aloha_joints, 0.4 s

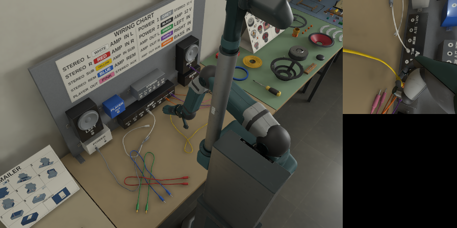R joints -82 74 92 -43 -60, 165 626 51, 58 43 -69, -59 81 0, 1, tips 18 34 107, 19 56 108, 6 45 63. Torso joints 803. Base. Camera -596 -162 1326, 44 46 -77, 72 -70 0
[-1.439, 1.296, 1.609, -0.747, -1.046, 0.01, 0.018, 0.034, 0.107, 0.019, 0.056, 0.108, 0.006, 0.045, 0.063, 0.803, 0.000, 0.000, 0.000]

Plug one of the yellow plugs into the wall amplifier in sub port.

[-1.451, 1.272, 1.554, -0.533, -1.242, 0.01, 0.019, 0.040, 0.104, 0.020, 0.050, 0.105, 0.006, 0.045, 0.063, 0.803, 0.000, 0.000, 0.000]
